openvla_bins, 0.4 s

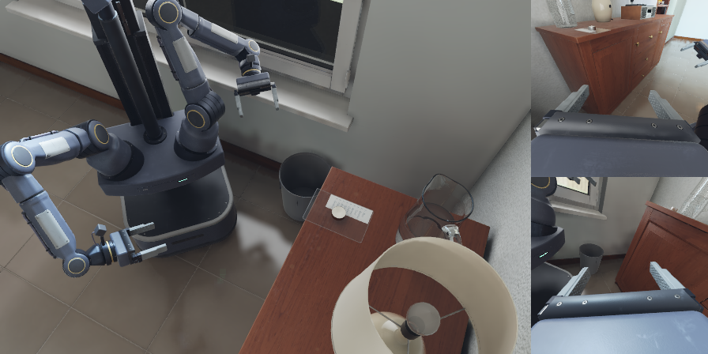R -324 178 1228, 87 -26 42, 49 43 -76, 110. L -22 -224 1377, 19 94 -27, -98 20 1, 110. Camera 1808, -3 -54 -84

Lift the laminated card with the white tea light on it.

129 144 153 128 128 128 255 129 144 153 128 128 128 255
